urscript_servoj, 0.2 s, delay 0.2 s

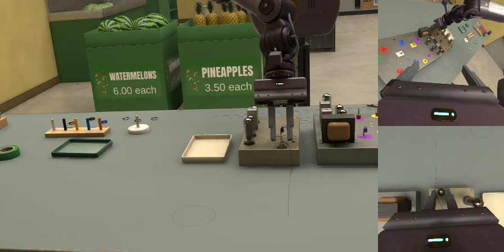R joints 100 15 -122 60 -52 -2 -32, 732 -150 66, 49 -7 -87, -14 -99 0, 24. L joints 86 73 -69 102 -63 39 -91, 517 207 266, 19 -79 -59, -77 -49 41, 110. Torso joints 658. Camera 1713 -299 422, -95 -5 -31, -2 100 -9
servoj([1.7533, 0.2561, -2.1361, 1.0385, -0.9018, -0.0283, -0.5619]) # right
rq_move(200) # right
servoj([1.5035, 1.2733, -1.2022, 1.7746, -1.1019, 0.6753, -1.5905]) # left
rq_move(0) # left
set_torso([0.658])

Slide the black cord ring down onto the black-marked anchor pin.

servoj([1.8641, 0.3670, -2.1033, 1.2632, -0.9352, -0.1050, -0.5305]) # right
servoj([1.5036, 1.2740, -1.2015, 1.7768, -1.1014, 0.6747, -1.5890]) # left
